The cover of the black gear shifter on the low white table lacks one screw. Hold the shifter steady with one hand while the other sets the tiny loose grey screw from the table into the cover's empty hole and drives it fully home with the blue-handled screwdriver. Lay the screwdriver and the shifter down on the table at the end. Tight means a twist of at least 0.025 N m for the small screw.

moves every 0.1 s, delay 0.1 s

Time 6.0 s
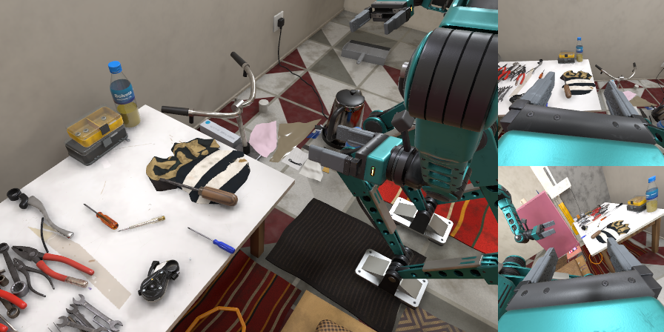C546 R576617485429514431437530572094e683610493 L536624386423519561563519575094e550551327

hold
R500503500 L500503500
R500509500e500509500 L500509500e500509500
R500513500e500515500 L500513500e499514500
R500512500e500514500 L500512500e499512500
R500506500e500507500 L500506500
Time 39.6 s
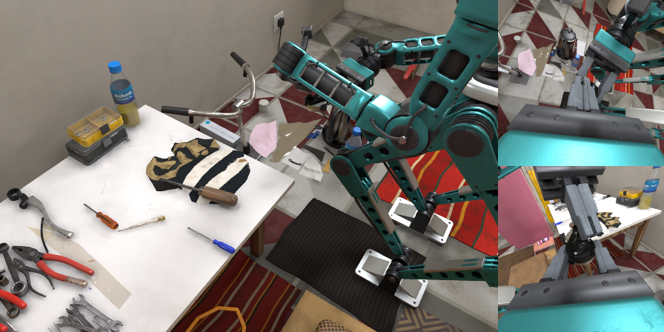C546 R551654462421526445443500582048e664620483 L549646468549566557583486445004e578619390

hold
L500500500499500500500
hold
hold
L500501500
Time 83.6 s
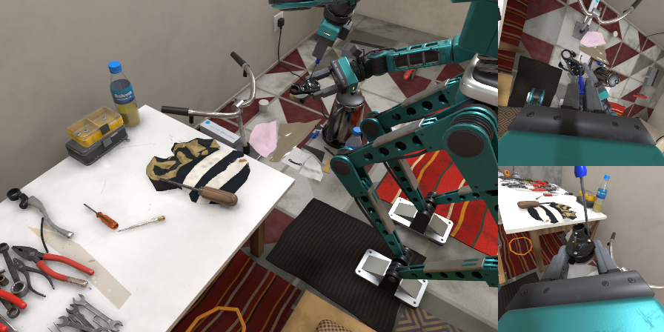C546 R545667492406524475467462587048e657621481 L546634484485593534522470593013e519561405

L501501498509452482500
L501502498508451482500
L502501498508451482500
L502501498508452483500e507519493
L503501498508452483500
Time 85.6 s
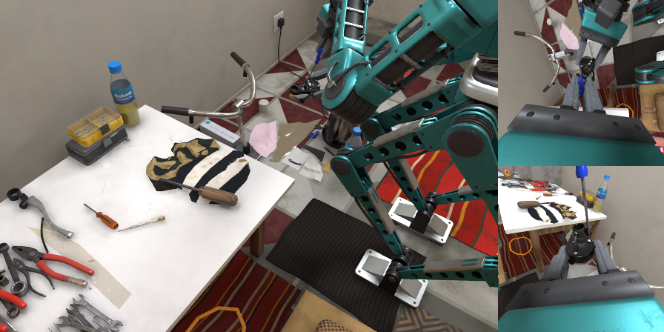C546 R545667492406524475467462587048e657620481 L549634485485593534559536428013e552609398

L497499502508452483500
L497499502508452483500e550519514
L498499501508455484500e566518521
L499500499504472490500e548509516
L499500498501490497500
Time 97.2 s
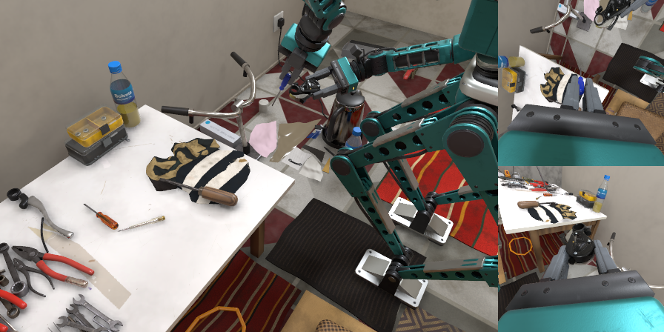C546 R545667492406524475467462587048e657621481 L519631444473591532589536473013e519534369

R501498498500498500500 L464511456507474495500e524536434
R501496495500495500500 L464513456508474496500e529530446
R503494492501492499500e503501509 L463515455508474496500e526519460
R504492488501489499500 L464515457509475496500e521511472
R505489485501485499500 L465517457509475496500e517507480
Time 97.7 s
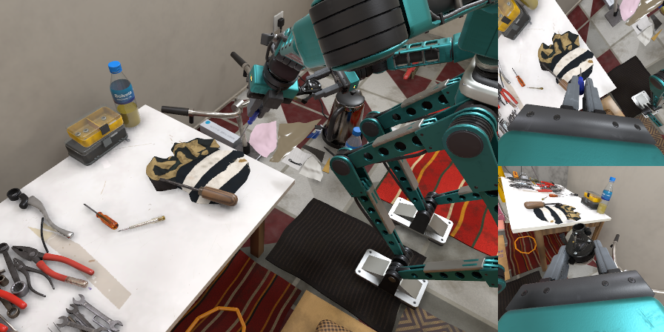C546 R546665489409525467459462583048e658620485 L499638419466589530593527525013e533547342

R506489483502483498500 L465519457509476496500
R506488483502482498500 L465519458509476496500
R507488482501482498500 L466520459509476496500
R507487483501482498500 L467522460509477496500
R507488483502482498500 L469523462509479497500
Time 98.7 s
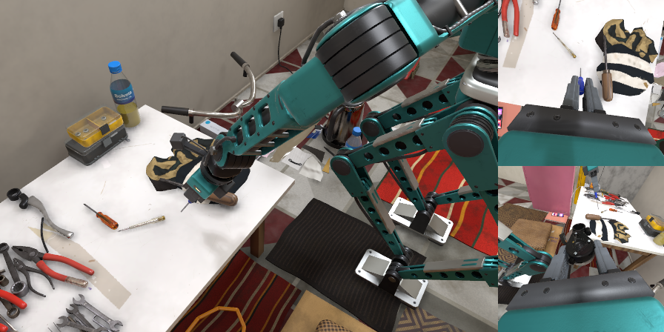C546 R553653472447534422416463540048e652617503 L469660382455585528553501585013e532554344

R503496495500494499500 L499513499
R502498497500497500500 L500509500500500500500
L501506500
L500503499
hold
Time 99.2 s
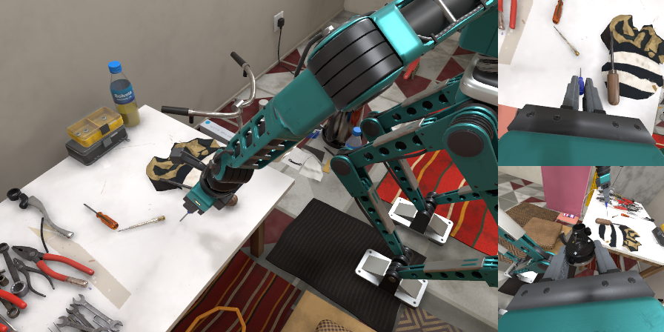C546 R554651469456535417412463530048e650616505 L468666381454585527551500586013e531559347

hold
L501501500500500499509
hold
hold
L500501501499500500500
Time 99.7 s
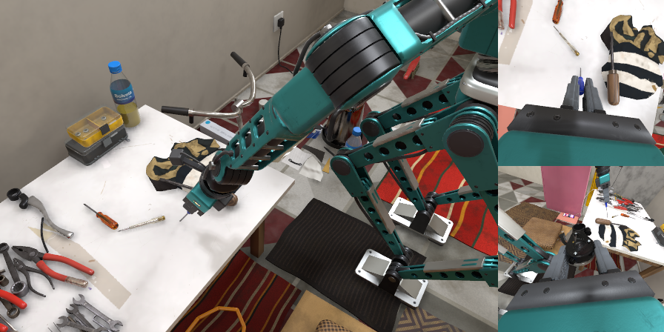C546 R554651469456535417412463531048e650616505 L468667381455585528551499586014e530559348

hold
Le499498501
hold
hold
hold
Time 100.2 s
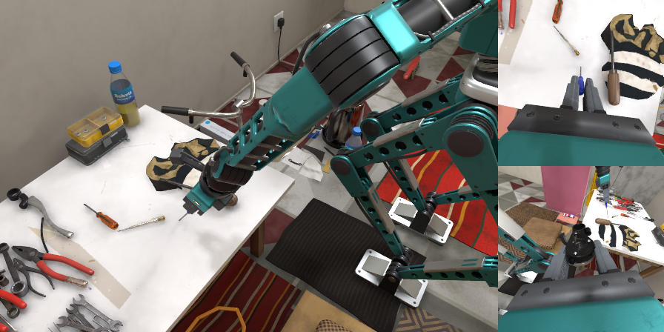C546 R554651469456535417412463531048e650616505 L468667381455585527551500586014e530559348

Le498498502
hold
Le498498502
Le498498502
Le500500500
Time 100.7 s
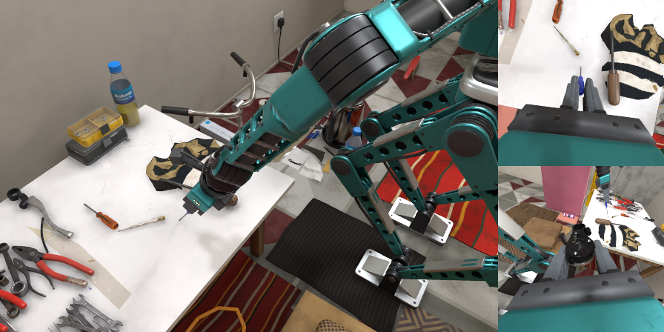C546 R554651469456535417412463531048e650616505 L468667381455585527551500586014e529559349

Le500500500
Le500499500
Le500499500
Le497497503
Le500499500
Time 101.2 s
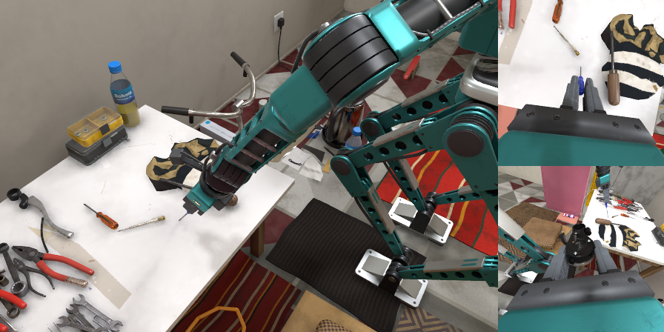C546 R554651469456535417412463531048e650616505 L468667381455585527551500586014e529559349

Le497497504
Le496496504
Le496496505
L502501499500500499500e499499501
L504503498499500498500e498498503
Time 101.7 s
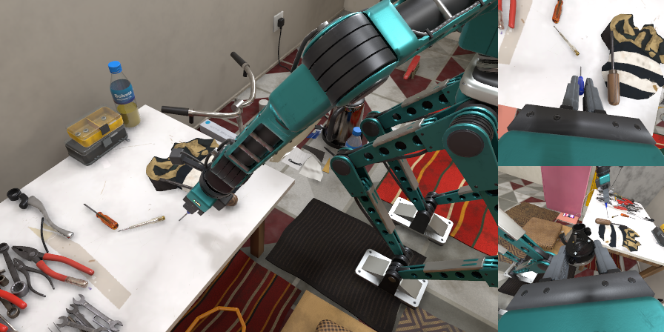C546 R554651469456535417412463531048e650616505 L468667381455585527551500586014e529558349

L506506496498500497500
L508509495497500495500e493496511
L510512494496500493509e496500508
L511513493495500492500e498504505
L514517491493500490500e499508505
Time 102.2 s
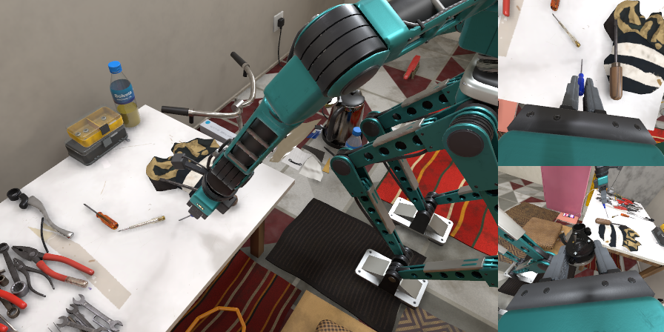C546 R554651469456535417412463531048e650616505 L471670380461589524552499586014e527558352

L517522488491499487500
L517527484489498486500
L515527483488498487500
L509521490492499490500e501519508
L506517495494500491500e501518510
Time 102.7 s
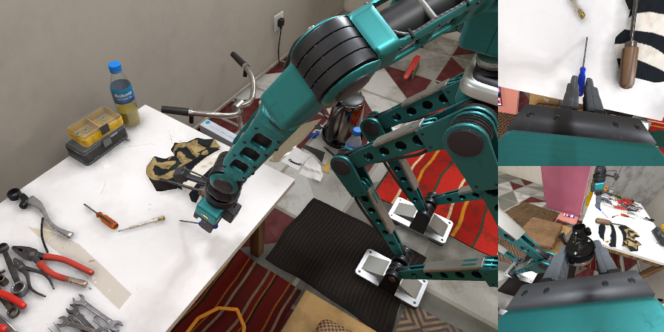C546 R554651469456535417412463531048e650616505 L478680376478597513551500586014e527565356

L506518495494500491500e500519514
L504517498495500492500
L503516498496500493500
L502513499496500494500
L502509500497500496500
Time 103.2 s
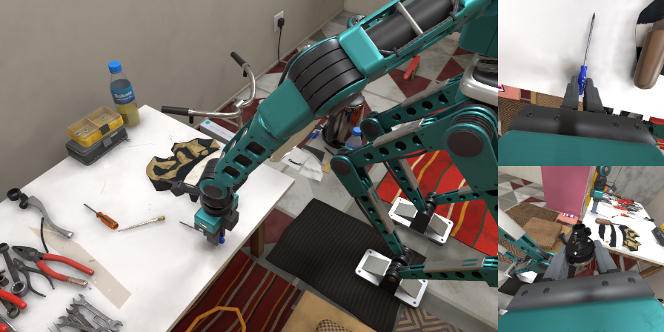C546 R554651469456535417412463531048e650617505 L481689374493600504551500586014e527576365

L502506500498500497500
hold
hold
L500501500
hold
L500501500500500500516
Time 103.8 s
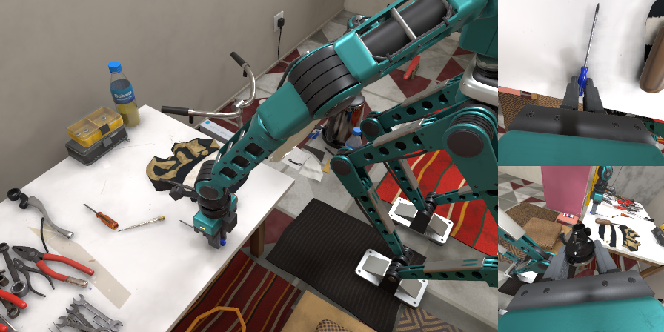C546 R554651469456535417412463531048e650617505 L481691374497600502551500586014e527578367

hold
hold
hold
hold
hold
hold
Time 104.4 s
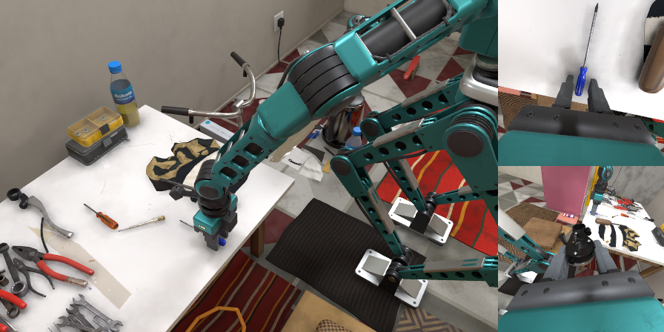C546 R554651469456535417412463531048e650617505 L481691374497600502551500586030e527578367

hold
L499496499
L499490499
L499481500
L500475501501498500500
L504472504501493499500
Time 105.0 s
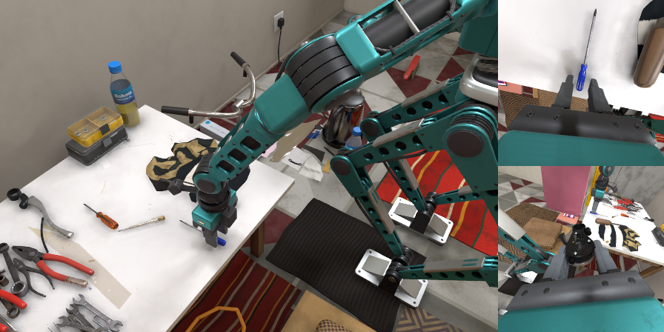C546 R554651469456535417412463531048e650617505 L481684374497600502550500587030e525570362

L508471508502488497536e500475481
L510474512503481496500e504481481
L512479515503474495500e504484486
L515483519504470494500
L517485520504468494500
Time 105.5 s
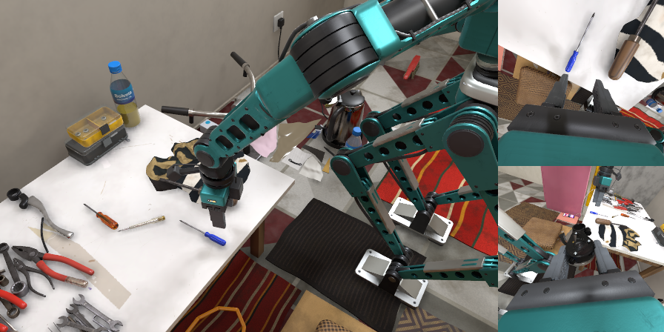C546 R554651469456535417412463531048e650616505 L486672380502600506518493598053e526560355

L517485520503467493500
L517486520503467492500e504495491
L517486520502468491500
L517486520502468491500
L516486520501467491500
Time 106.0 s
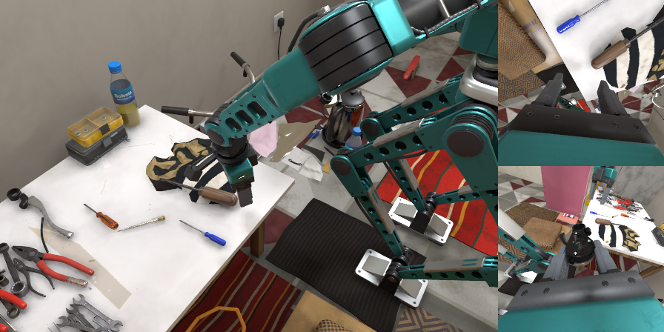C546 R554651469456535417412463531048e650616505 L496663392510598516451491587066e528555350

L516487520501467490500
L516488520501468489500
L517488520500469488500
L517487520499469488500
L517487520499469488500
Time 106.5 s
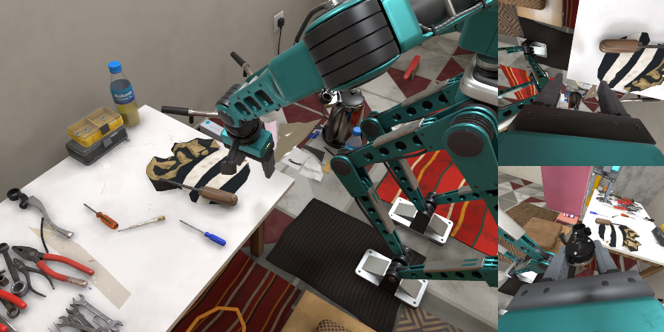C546 R554651469456535417412463531048e650616505 L504656402516596524412503548066e529553348

L517489520499469487500
L516489520498469487500
L516489520497469486500
L517489520497470485500e498495502
L517490521497470485500e497496504
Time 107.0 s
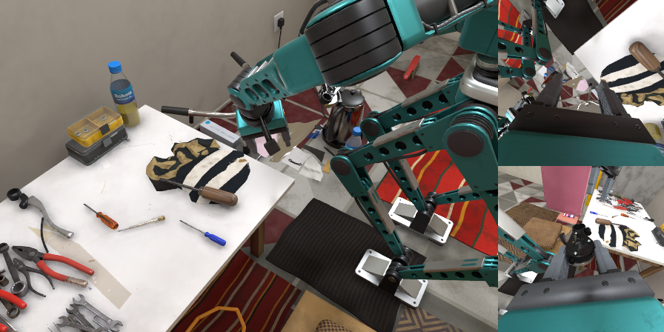C546 R554651469456535417412463531048e650616505 L514650413523592532404528490066e529551348

L516490520496471485500e497497504
L512492514497478488500e498499503
L509495511498484491500e499498501
L507496509498487493500e497496504
L509496510498488493500e491487513
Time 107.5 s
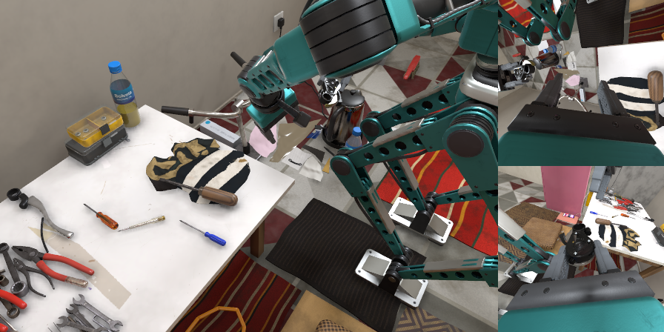C546 R554651469456535417412463531048e650616505 L520646422528588538426546450066e528550349

Re500499501 L509495511498486491500e487477522
Re499500497 L505496507498488492500e490481519
hold
L500500500
hold
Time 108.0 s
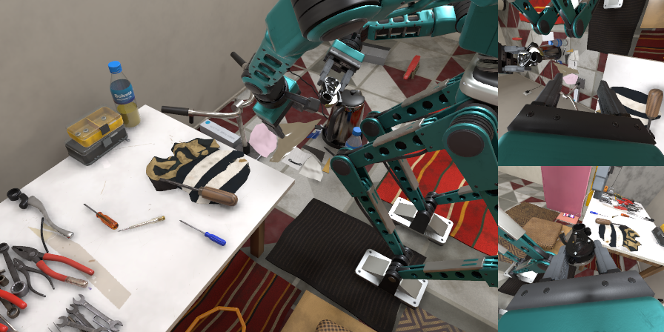C546 R554651469456535417412463531048e650616504 L523644426531586541441551437066e523542357

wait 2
L500500502501499500500
L501499506502499500500
L501497513505498500500
L501494521508496499500
L501492527510495499500
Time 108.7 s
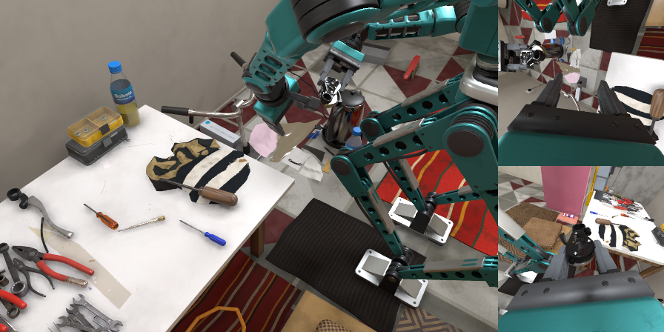C546 R554651469456535417412463531048e650616504 L523643430530583547443555439066e523544357

L499490532511493499500e498506504
L498487536513491499500e498507505
L496485538514489499500e500511501
L492484539514487499500e500514502
L489484538514485499500e501517501
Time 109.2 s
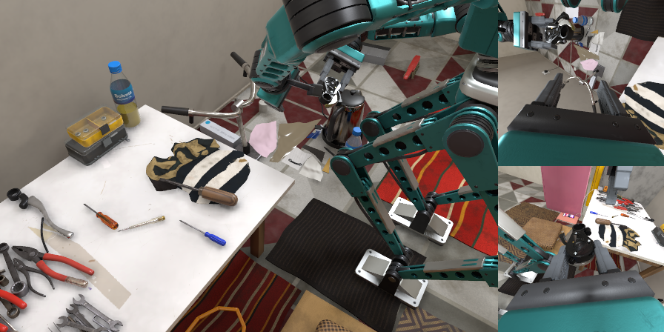C546 R554651469456535417412463531048e650617505 L522637449522569569454570445066e522549359

L485484535513483499500e502517499
L482486529511481499500e502518501
L480488524508479498500
L479493517504478496500
L480499510501478494500e506522498
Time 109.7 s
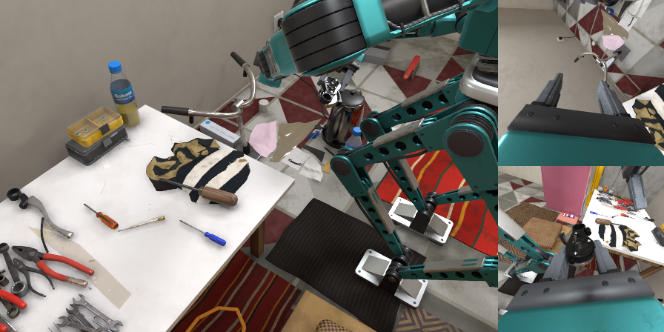C546 R554651469456535417412463531048e650617505 L513629465496554584476581446066e523558359

L484505503498479492500e507521496
L489511496495480489500e508521496
L494514491493482487500e509520495
L502518487491486485500e510519494
L511519485490490483500e510518494
